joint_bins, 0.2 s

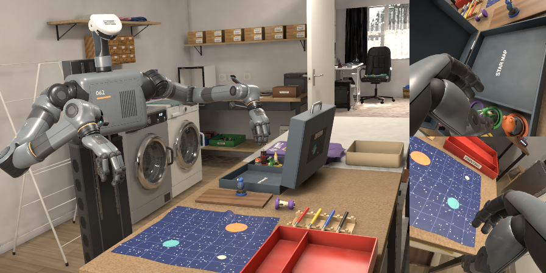R joints 18 49 -9 123 42 -87 26, 561 -298 177, 0 -1 -100, 99 16 0, 46, tips 17 15 123, 26 78 125, 6 78 124, -13 40 67. L joints -39 63 37 120 86 -62 -24, 394 486 134, 1 5 -100, -93 38 0, 42, tips 17 -18 124, 26 -76 125, 6 -76 125, -13 -40 66. Torso joints 638. Base. Camera 1761 -885 546, -77 61 -19, 63 78 -5

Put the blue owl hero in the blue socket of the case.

128 128 128 128 128 128 128 123 128 128 128 128 128 128 128 128 128 128 128 128 140 139 106 139 111 139 158 110 128 128 128 128 128 128 128 128 128 128 128 128 128 128 128 128
